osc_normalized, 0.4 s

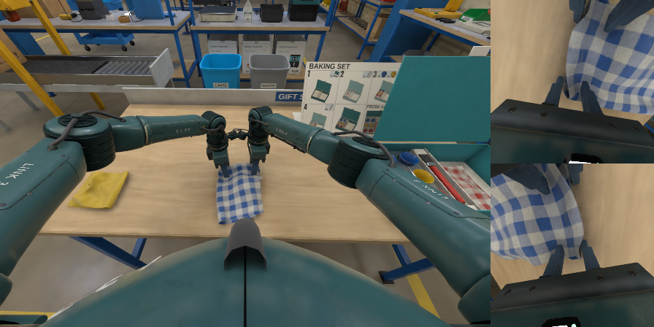R 550 -30 18, -15 8 -98, 98 12 -14, 33. L 541 74 15, -6 -11 -99, -99 -14 7, 34. Base. Head 0 49. Camera 107 0 549, 66 0 -75, 0 -100 0

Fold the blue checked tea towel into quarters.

[-0.025, -0.003, -0.001, -0.005, 0.025, 0.001, 0.57, -0.028, -0.005, 0.000, 0.006, 0.003, -0.011, 0.58, 0.000, 0.000, 0.000, 0.000, 0.000]
